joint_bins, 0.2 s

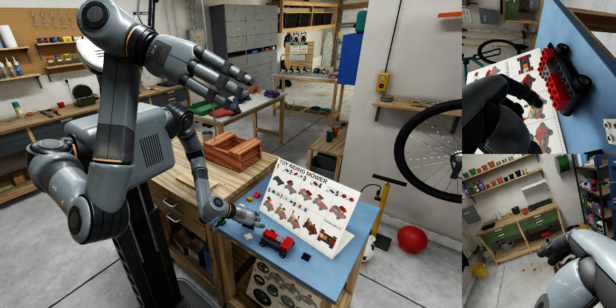R joints 78 17 -12 113 32 -114 101, 537 13 1608, 33 75 -57, 91 -41 -1, 96, tips 17 -13 122, 29 106 123, 6 107 125, -18 107 121. L joints -24 32 -37 108 -49 -82 51, 330 339 919, -14 71 -69, -97 -23 -5, 58, tips 17 4 124, 28 -97 125, 6 -43 75, -13 -40 67. Torso joints 852. Base. Camera 832 -306 1687, -61 65 -46, 75 66 -7

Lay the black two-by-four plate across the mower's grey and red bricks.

128 128 128 128 128 128 128 255 128 128 128 128 128 128 128 128 128 128 128 128 122 126 116 102 99 123 152 155 128 128 128 128 128 128 128 128 128 128 128 128 128 128 128 128
